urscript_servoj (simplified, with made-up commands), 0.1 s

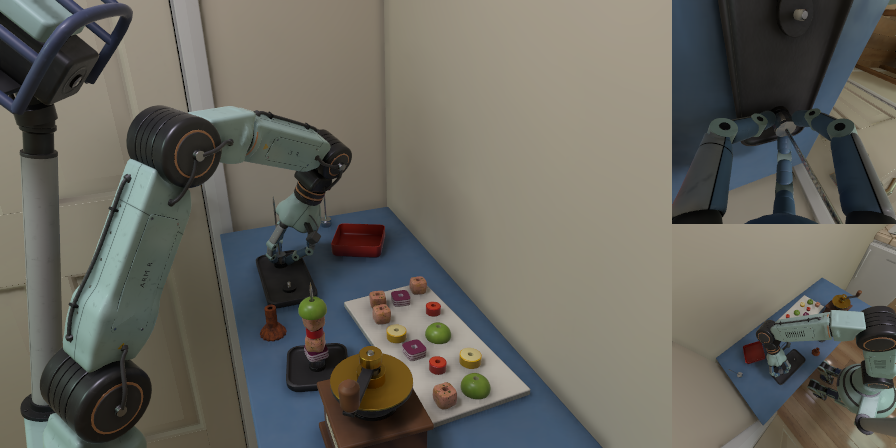R joints -20 12 90 19 80 -127, 380 227 34, -35 28 -89, -69 56 45, 22, tips 0 -19 146, 17 9 147, -16 10 146. Torso joints 84. Base. Camera -15 -738 605, 43 79 -44, 86 -51 -5
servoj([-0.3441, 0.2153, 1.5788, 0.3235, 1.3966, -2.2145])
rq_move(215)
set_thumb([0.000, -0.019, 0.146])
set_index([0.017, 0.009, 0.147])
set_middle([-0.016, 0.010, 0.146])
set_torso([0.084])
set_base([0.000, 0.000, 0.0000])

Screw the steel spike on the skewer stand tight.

servoj([-0.3063, 0.0965, 1.7565, 0.4267, 1.1833, -1.9085])
rq_move(241)
set_thumb([0.000, -0.012, 0.143])
set_index([0.005, 0.003, 0.141])
set_middle([-0.006, 0.004, 0.142])
